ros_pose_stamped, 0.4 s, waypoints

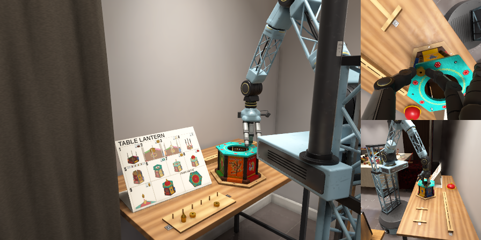R 604 2 979, 0 0 -100, -93 38 0, 20, tips 0 -23 176, 30 124 157, 0 20 179, -30 124 157. Base. Camera -551 699 1377, 94 -26 -21, -27 -96 -2
pose: {position: {x: 0.6040, y: 0.0017, z: 0.9795}, orientation: {x: -0.558, y: 0.830, z: 0.001, w: 0.001}}
gripper: {position: 0.0200}
thumb: {thumb_x: 0.0000, thumb_y: -0.0229, thumb_z: 0.1762}
index: {index_x: 0.0303, index_y: 0.1243, index_z: 0.1573}
middle: {middle_x: 0.0000, middle_y: 0.0204, middle_z: 0.1789}
ring: {ring_x: -0.0303, ring_y: 0.1245, ring_z: 0.1570}
base: {forward: 0.0000, left: 0.0000, turn_left: 0.000}

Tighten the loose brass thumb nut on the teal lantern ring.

pose: {position: {x: 0.6041, y: 0.0025, z: 0.9783}, orientation: {x: -0.177, y: 0.984, z: 0.001, w: 0.004}}
gripper: {position: 0.0034}
thumb: {thumb_x: 0.0000, thumb_y: -0.0160, thumb_z: 0.1734}
index: {index_x: 0.0303, index_y: 0.1121, index_z: 0.1668}
middle: {middle_x: 0.0000, middle_y: 0.0076, middle_z: 0.1733}
ring: {ring_x: -0.0303, ring_y: 0.1124, ring_z: 0.1667}
base: {forward: 0.0001, left: 0.0000, turn_left: 0.000}
